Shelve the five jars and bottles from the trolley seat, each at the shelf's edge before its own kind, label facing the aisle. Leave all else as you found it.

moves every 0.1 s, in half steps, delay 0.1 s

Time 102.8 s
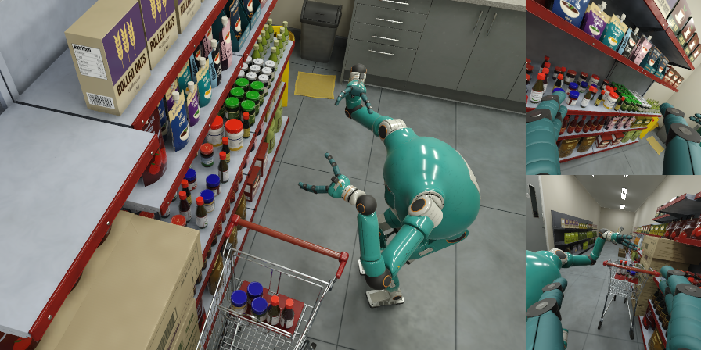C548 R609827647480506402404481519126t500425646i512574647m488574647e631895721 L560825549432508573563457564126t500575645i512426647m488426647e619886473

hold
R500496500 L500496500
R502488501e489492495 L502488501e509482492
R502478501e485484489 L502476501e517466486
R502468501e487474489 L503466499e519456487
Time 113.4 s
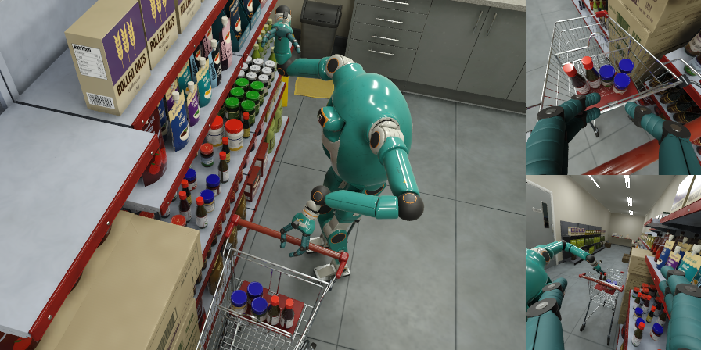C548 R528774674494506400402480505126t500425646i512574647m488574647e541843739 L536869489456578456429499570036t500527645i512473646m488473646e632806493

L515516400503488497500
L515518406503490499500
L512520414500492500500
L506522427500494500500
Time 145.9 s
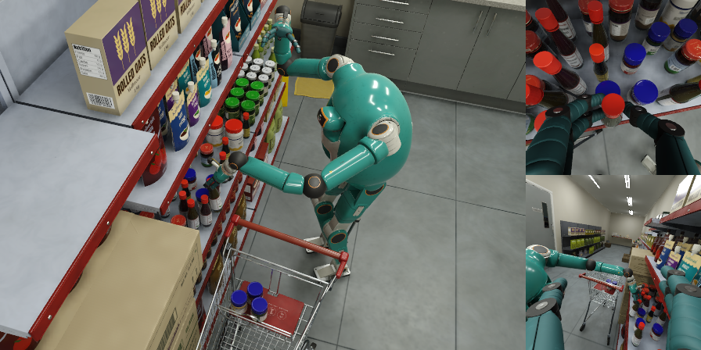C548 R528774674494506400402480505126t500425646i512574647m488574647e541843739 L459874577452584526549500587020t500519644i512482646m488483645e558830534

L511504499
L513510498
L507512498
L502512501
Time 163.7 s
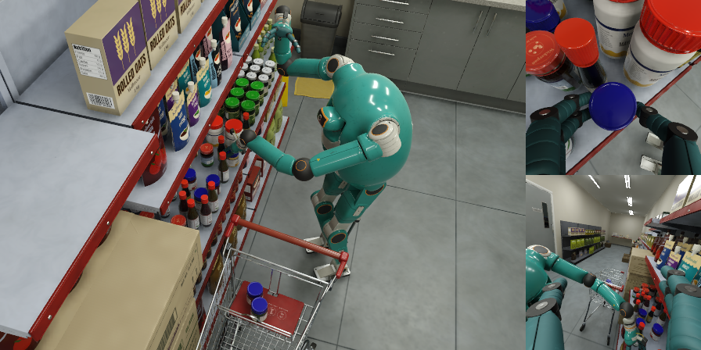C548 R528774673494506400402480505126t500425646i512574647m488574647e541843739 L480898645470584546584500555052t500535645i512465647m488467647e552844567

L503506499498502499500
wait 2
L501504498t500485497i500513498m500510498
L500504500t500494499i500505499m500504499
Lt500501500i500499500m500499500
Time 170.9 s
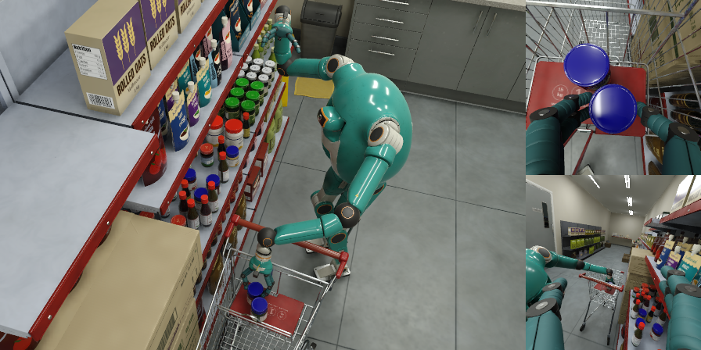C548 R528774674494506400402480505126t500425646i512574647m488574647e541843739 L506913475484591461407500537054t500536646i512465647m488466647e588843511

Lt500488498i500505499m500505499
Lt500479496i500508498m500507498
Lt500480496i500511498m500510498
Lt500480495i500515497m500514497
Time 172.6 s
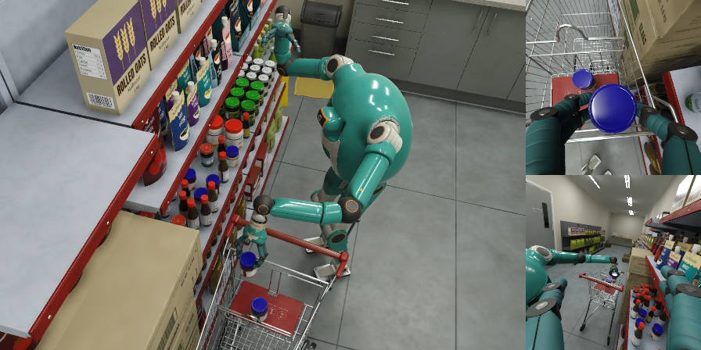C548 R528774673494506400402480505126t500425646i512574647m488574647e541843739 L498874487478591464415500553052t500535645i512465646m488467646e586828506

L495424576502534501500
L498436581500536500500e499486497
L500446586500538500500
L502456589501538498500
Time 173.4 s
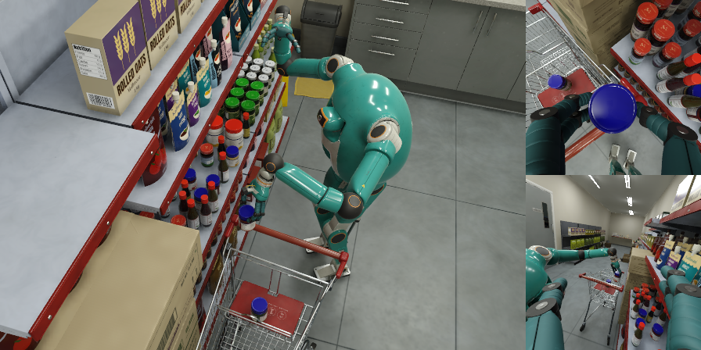C548 R528774673494506400402480505126t500425646i512574647m488574647e541843739 L498850522462590480453500588052t500535645i512465646m488467646e585821505

L497502591501538498500
L493514590502536501500
L489526589502536501500
L483538587500536500500e472532529
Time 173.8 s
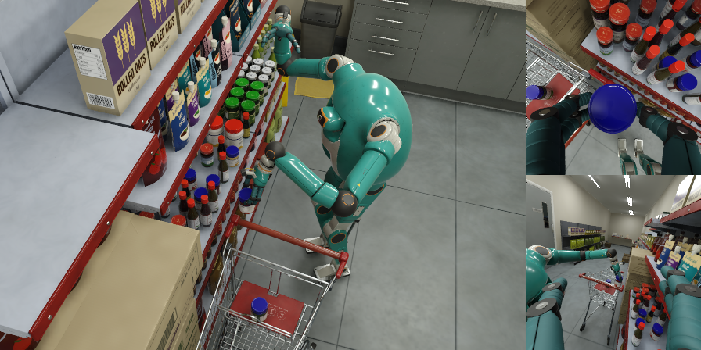C548 R528774674494506400402480505126t500425646i512574647m488574647e541843739 L497851542459591491479500598052t500535645i512465646m488467646e580823508

L478548583500536500500
L475560580500536500500
L472566575502536501500
L470570575502534501500
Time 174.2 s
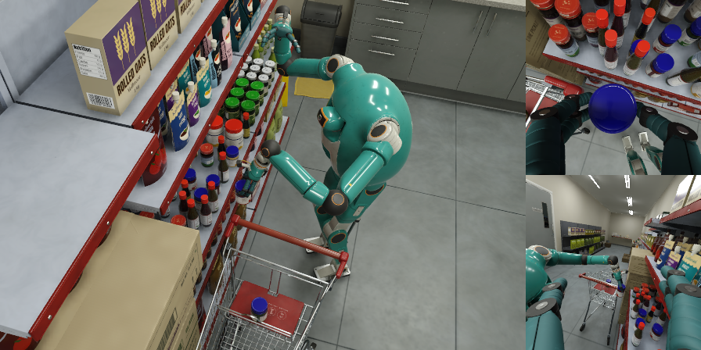C548 R528774674494506400402480505126t500425646i512574647m488574647e541843739 L493861560458591502506500600052t500535645i512465646m488467646e574830515

L468570574499530502500
L469568572499526502500
L472564569500524500500
L475558561500518500500
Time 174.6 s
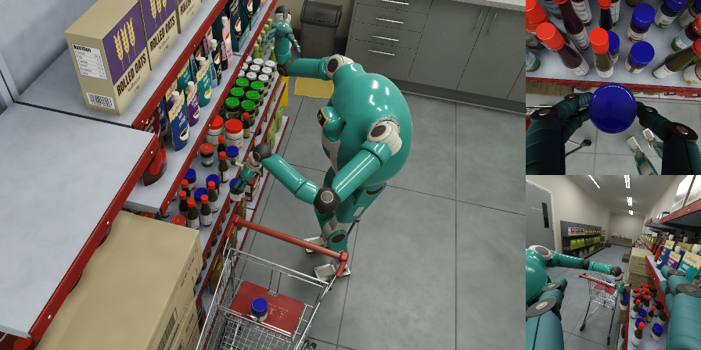C548 R528774673494506400402480505126t500425646i512574647m488574647e541843739 L486876576460591512529500596052t500535645i512465646m488467646e568837524

L478550556502510501500
L481544548502504501500
L486536539
L488528532499500502500
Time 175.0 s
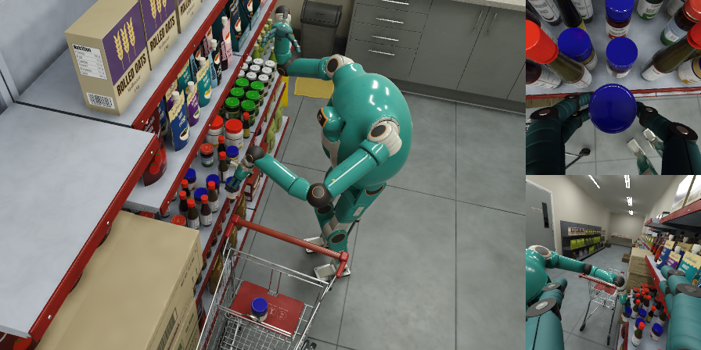C548 R528774674494506400402480505126t500425646i512574647m488574647e541843739 L482887587461591516537499593052t500535645i512465646m488467646e563841533

L491520522
L496510513
hold
hold
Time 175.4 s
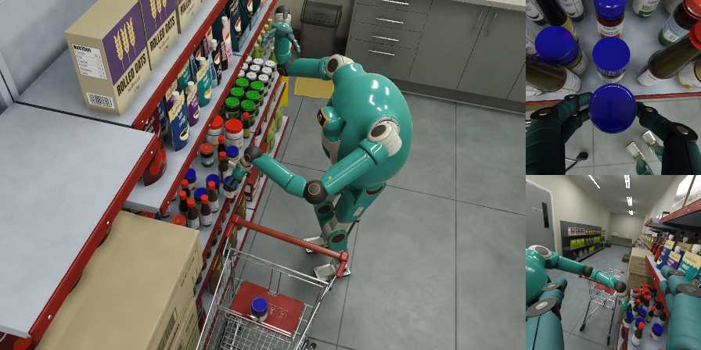C548 R528774674494506400402480505126t500425646i512574647m488574647e541843739 L479893594461591516537500593052t500535645i512465646m488467646e561843538

hold
L490506505
L480512510
L473510513
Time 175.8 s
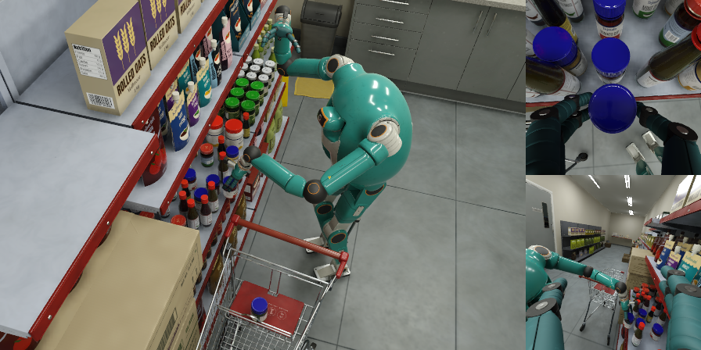C548 R528774673494506400402480505126t500425646i512574647m488574647e541843739 L478894595461591516537500593052t500535645i512465646m488467646e561843539

L470504509
L467500511
L468500509
L468498509
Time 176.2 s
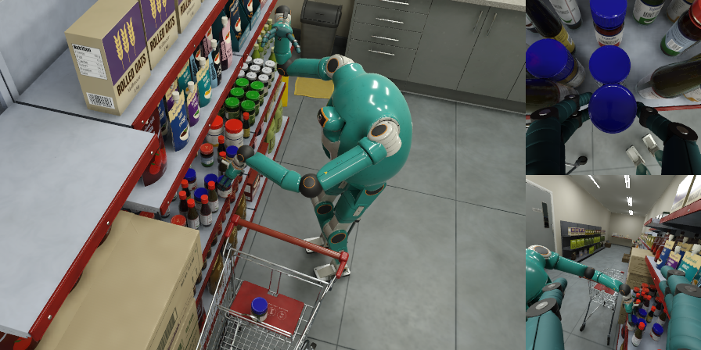C548 R528774673494506400402480505126t500425646i512574647m488574647e541843739 L471895597461591516537500593052t500535645i512465647m488467646e557842545

L470498508
L475498507500498500500
L484500505
L494506505
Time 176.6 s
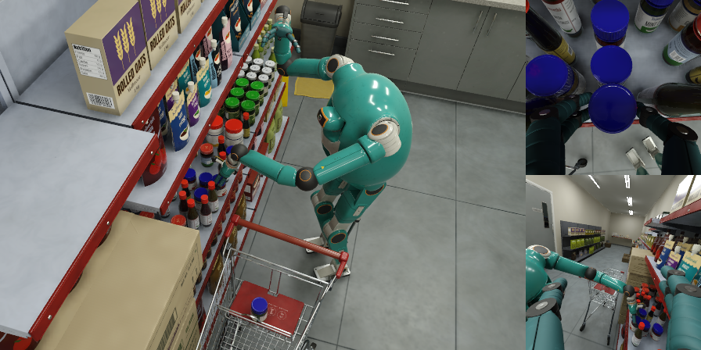C548 R528774674494506400402480505126t500425646i512574647m488574647e541843739 L465895598461591516537500593052t500535645i512465647m488467646e554840551

L504512501
L506516500
L504512499
L503508499
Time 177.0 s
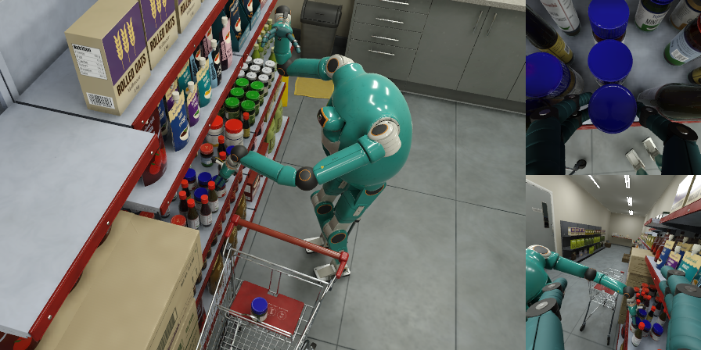C548 R528774674494506400402480505126t500425646i512574647m488574647e541843739 L465897599461591516537500593052t500535645i512465646m488467646e554841553

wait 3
Lt500491498i500508499m500507499
Lt500501500i500501500m500500501
L500506500t500501500i500499500m500498500
Lt500502500i500497500m500497500e500508506
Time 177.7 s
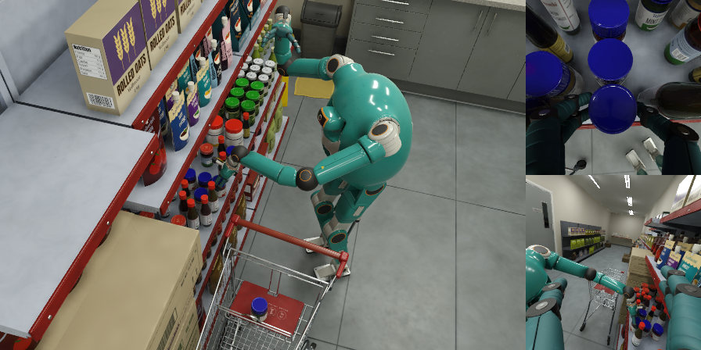C548 R528774673494506400402480505126t500425646i512574647m488574647e541844739 L466898599460590516537500593054t500536645i512464646m488466647e554841552

Lt500503500i500496500m500496500
Lt500506500i500493500m500493500
Lt500506500i500496500m500493500
Lt500504500m500496500
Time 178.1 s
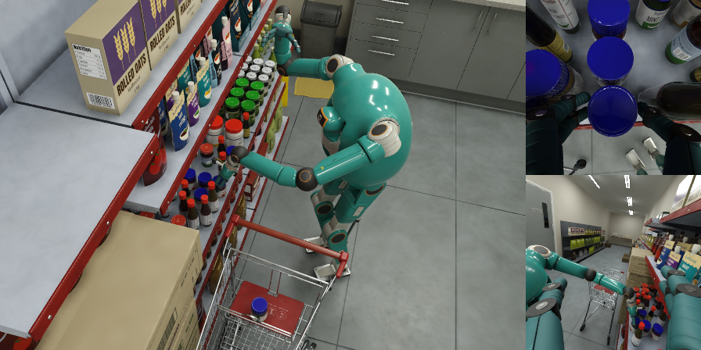C548 R528774674494506400402480505126t500425646i512574647m488574647e541843739 L466898599461591516537500593064t500541645i512459647m488461647e554842553

L503496499
L511478493
L524458482
L540444466500496500500
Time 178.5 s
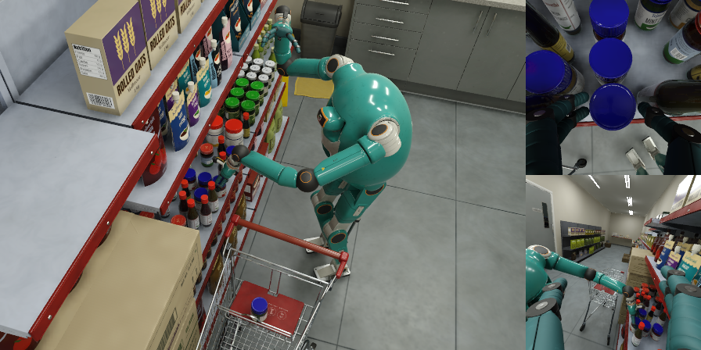C548 R528774674494506400402480505126t500425646i512574647m488574647e541843739 L467895598461591516537500593068t500543645i512458646m488458647e555842551

L552440449500490500500
L554440433500480500500
L552446420501472503500
L546452414501466503500e544496432
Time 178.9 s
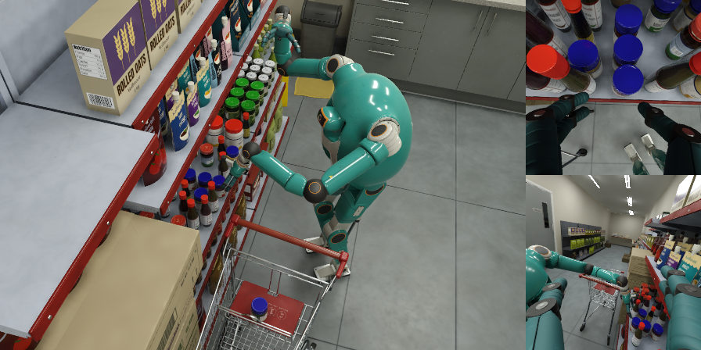C548 R528774674494506400402480505126t500425646i512574647m488574647e541843739 L478882586458590511527500596068t500543645i512458646m488458647e560839536

L538458411499464502500
L531462415499462502500
L526464418499462504500
L523470421499462504500
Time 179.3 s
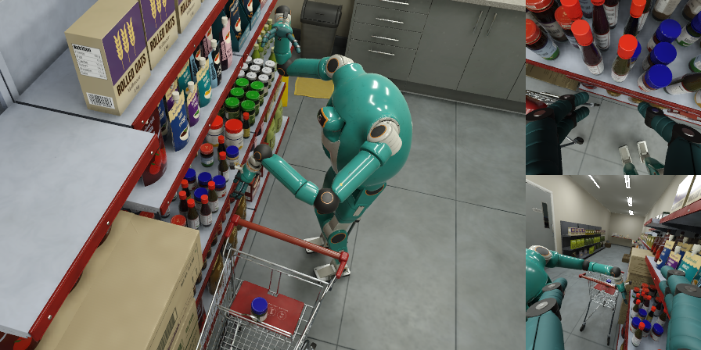C548 R528774674494506400402480505126t500425646i512574647m488574647e541843739 L485874569455589502503500600068t500543645i512458646m488458647e569837523

L521472425499462504500
L521474427499462504500
L523478427499462504500
L523482427499462504500e523498480
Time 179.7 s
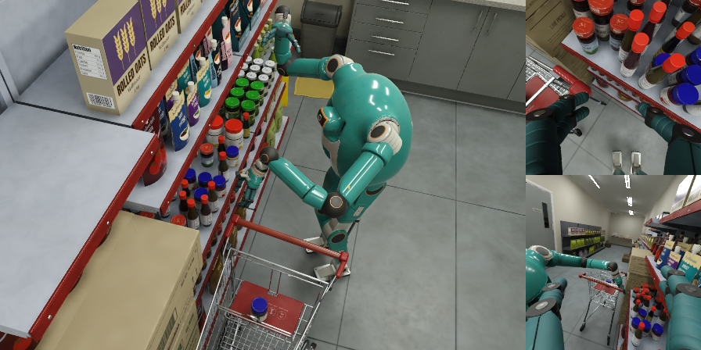C548 R528774674494506400402480505126t500425646i512574647m488574647e541843739 L490867550453587486472500596068t500543645i512458646m488458647e575835515

L520486429499462504500
L520492431497462501500
L520498429497462501500
L518506428497462503500
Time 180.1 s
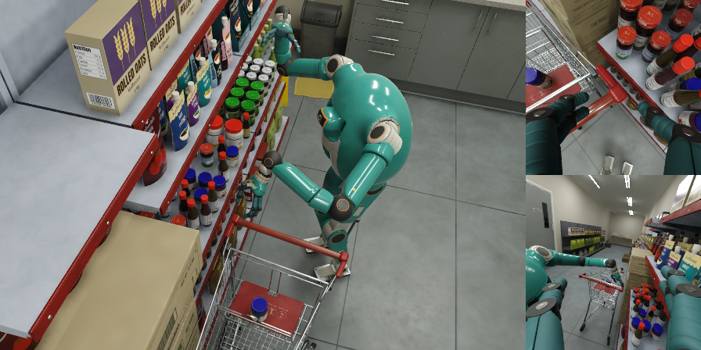C548 R528774674494506400402480505126t500425646i512574647m488574647e541843739 L495865535457586472446500584068t500543645i512458646m488458647e580834511

L518512428497462503500
L516518428495460503500
L516522429495460503500
L516528429497462501500e511496493
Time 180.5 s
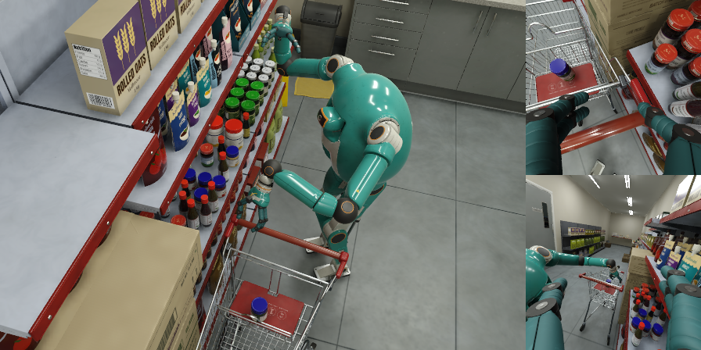C548 R528774674494506400402480505126t500425646i512574647m488574647e541843739 L498868519465584459424500565068t500543645i512458646m488458647e584834509

L514530427497462501500e509492492
L514532427495462503500e505498497
L514538427495462503500
L514540423496462501500e500500500
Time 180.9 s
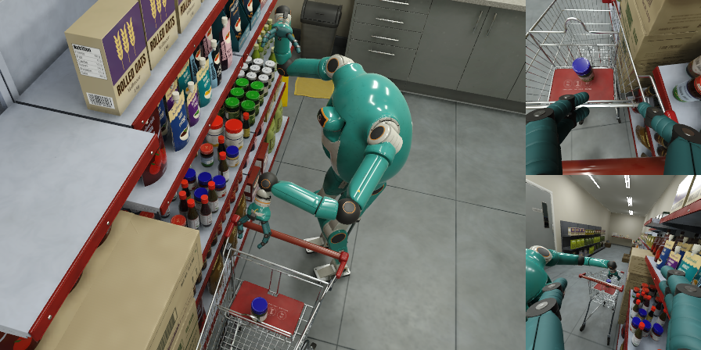C548 R528774674494506400402480505126t500425646i512574647m488574647e541843739 L501873505475583450410500544068t500543645i512458646m488458647e586833508

L516544417496462501500e496494501
L517544411496464501500
L516546409496464501500
L518554409496466501500
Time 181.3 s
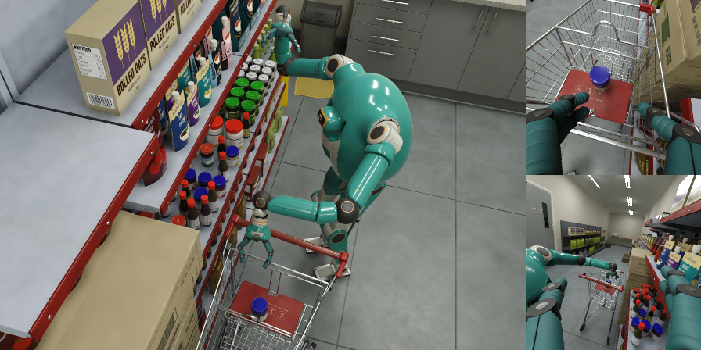C548 R528774674494506400402480505126t500425646i512574647m488574647e541843739 L505882487490581442402500518068t500543645i512458646m488458647e585833508

L516550415496474501500
L514546427497484501500
L512544441500492500500
L507540458500498500500
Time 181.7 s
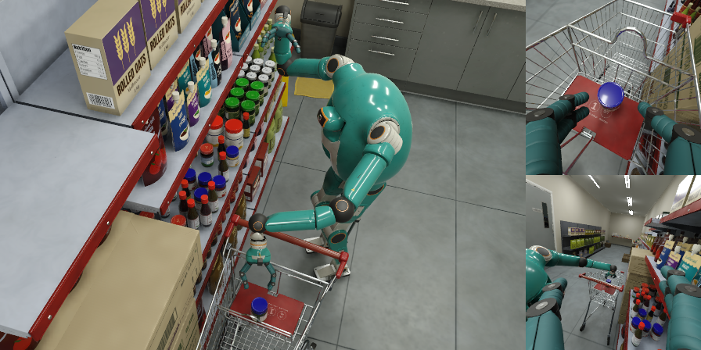C548 R528774674494506400402480505126t500425646i512574647m488574647e541843739 L509894467502580440400500497068t500543645i512458646m488458647e581836511

L504532474
L502520486
hold
hold
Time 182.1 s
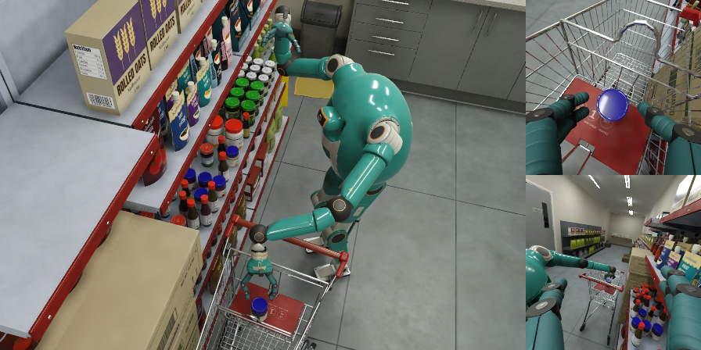C548 R528774674494506400402480505126t500425646i512574647m488574647e541843739 L509900462502580440400500496068t500543645i512458646m488458647e580838514

hold
L502518492
L504536487500498500500
L504546487
L500544492
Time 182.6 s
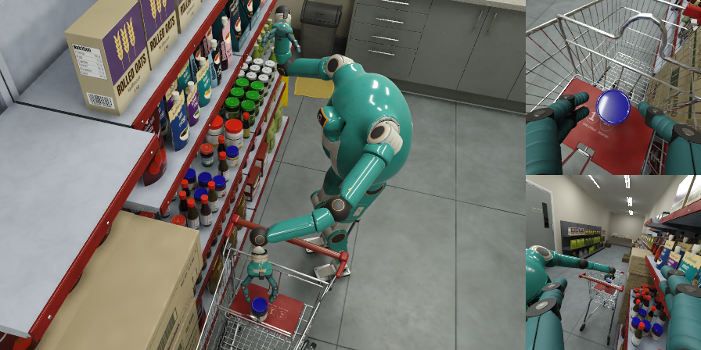C548 R528774674494506400402480505126t500425646i512574647m488574647e541843739 L510904460503580440400500496068t500543645i512458646m488458647e578839515

L501538496e485506514
L502530501e489502509
L500514500
hold
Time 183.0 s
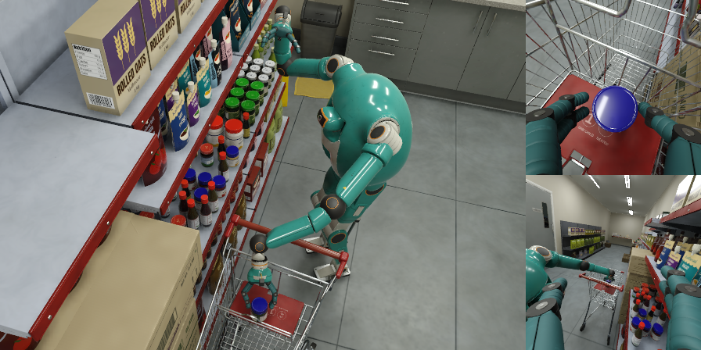C548 R528774674494506400402480505126t500425646i512574647m488574647e541843739 L510912459503580440400501496068t500543645i512458646m488458647e575841519

L500500500
hold
Lt500496500i500504500m500504500
Lt500488500i500512500m500512500
Lt500488500i500512500m500512500
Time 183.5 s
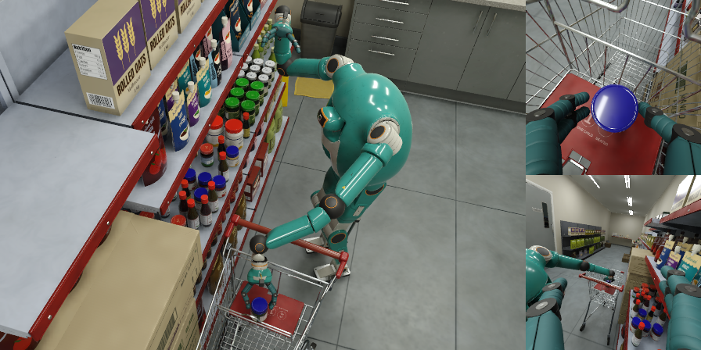C548 R528774674494506400402480505126t500425646i512574647m488574647e541843739 L510912459503580440400500496064t500541645i512460647m488460647e575841519

Lt500496500i500512500m500512500
Lt500497499i500501499m500502499
Lt500489498i500505499m500506499
Lt500481496i500509498m500509498
L500500500t500481496i500511498m500511498
Lt500480496i500514497m500514497
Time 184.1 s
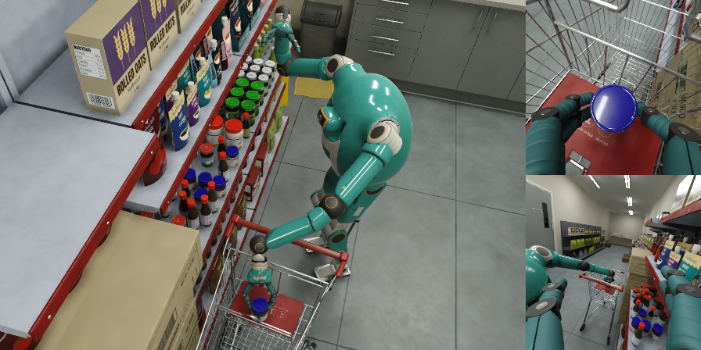C548 R528774674494506400402480505126t500425646i512574647m488574647e541843739 L510912459503580440400500496053t500537645i512466647m488466647e575841519

hold
hold
L499478502i500515497m500515497
L498454508
L493432517
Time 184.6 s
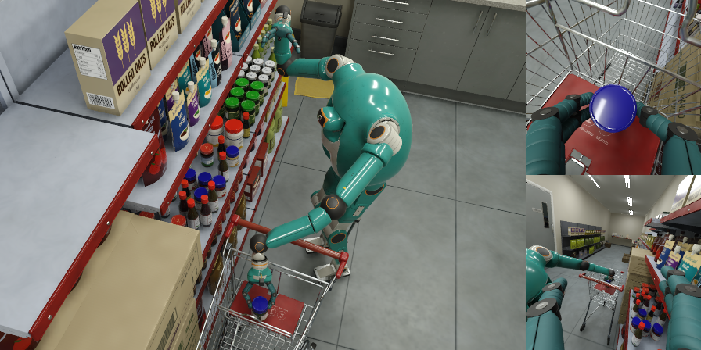C548 R528774673494506400402480505126t500425646i512574647m488574647e541843739 L510910460503580440400500496052t500535645i512466646m488466647e576840518

L489420530
L484410545500504500500
L482410557500510500500
L482412565500516500500
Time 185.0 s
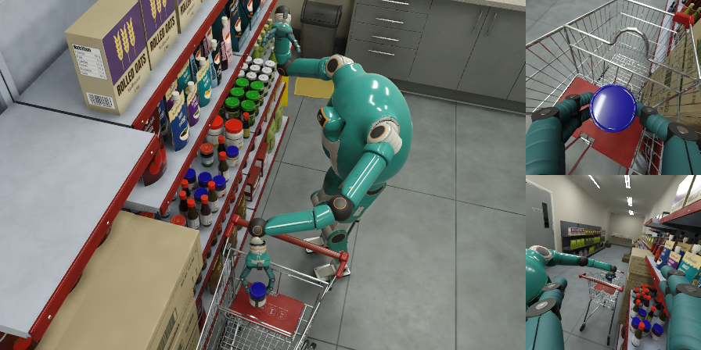C548 R528774673494506400402480505126t500425646i512574647m488574647e541843739 L507893467501580439400500498052t500535645i512466646m488466647e580833512

L483414568500520500500
L482416572502524501500
L483418574502526501500
L486420579500530500500
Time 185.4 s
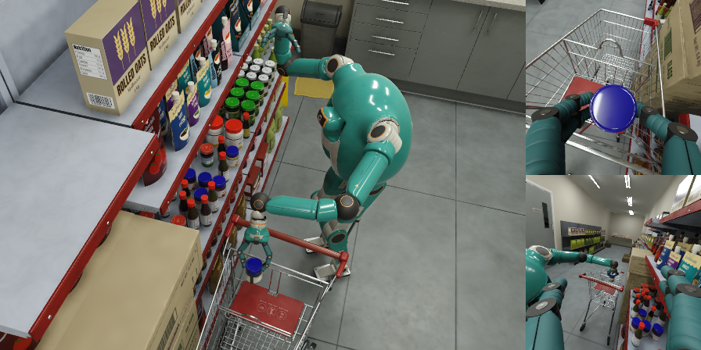C548 R528774673494506400402480504126t500425646i512574647m488574647e541843739 L504875482491580440401499514052t500535645i512466646m488466647e583826507

L489426582501532498500
L488432584501534498500
L491438589500534500500
L492442594500536500500
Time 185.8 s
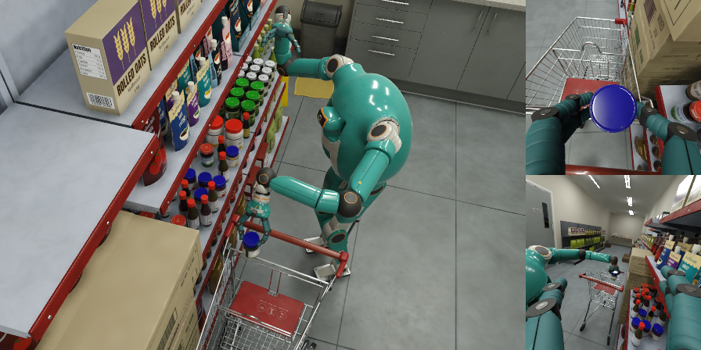C548 R528774673494506400402480505126t500425646i512574647m488574647e541843739 L501860500477580444407500537052t500535645i512466646m488466647e584820505

L494450594500536500500e490490505
L495460597500536500500
L496474599503536499500
L494486599503538499500
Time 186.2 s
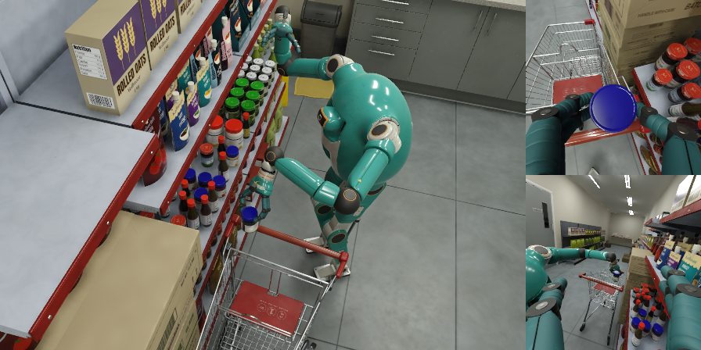C548 R528774673494506400402480505126t500425646i512574647m488574647e541843739 L500850520463579452421500561052t500535645i512466646m488466647e582817506

L492496600500538500500
L492510600500538500500
L492520598500536500500
L491530596500536500500
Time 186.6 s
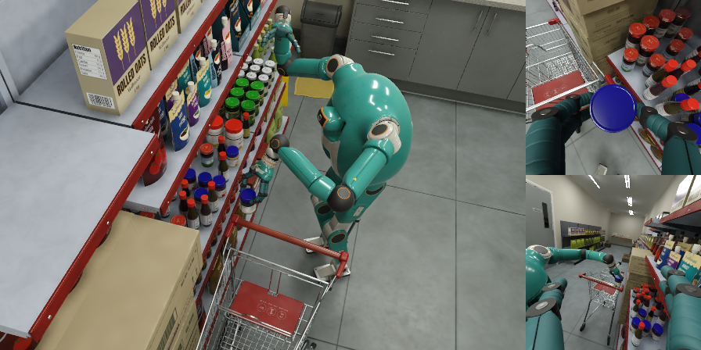C548 R528774674494506400402480505126t500425646i512574647m488574647e541843739 L498851542452580464441500580052t500535645i512466646m488466647e578818509

L489536595502538501500
L490542593502538501500
L490546593500536500500
L488548593500536500500
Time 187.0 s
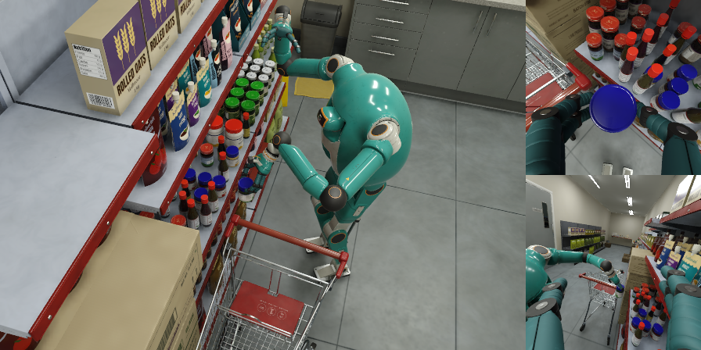C548 R528774673494506400402480505126t500425646i512574647m488574647e541843739 L496859563443580479465500594052t500535645i512466646m488466647e573823514

L485550594500536500500
L485552594500534500500
L486550592502532501500
L486552592502530501500
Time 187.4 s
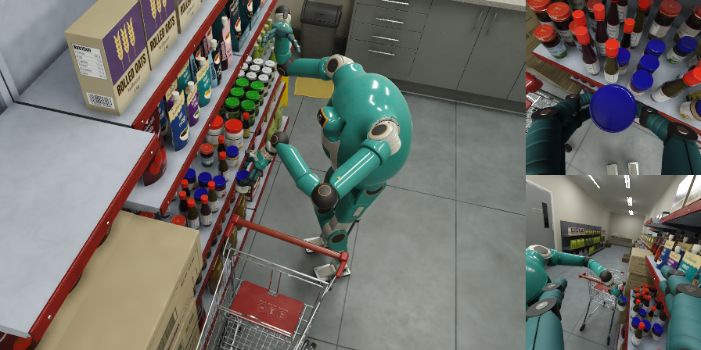C548 R528774673494506400402480505126t500425646i512574647m488574647e541843739 L493870583440580493490501599052t500535645i512466646m488466647e567829522

L485552594500528500500
L486550592500524500500
L485546588501520503500
L488544580502516501500
